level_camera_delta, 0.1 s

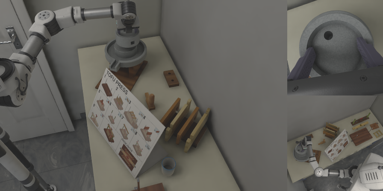R -91 740 1108, -10 84 53, 98 0 19, 78. Base. Camera 1020, 0 75 66, 100 0 0

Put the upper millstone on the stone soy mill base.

R485501507501497500514 B500500500
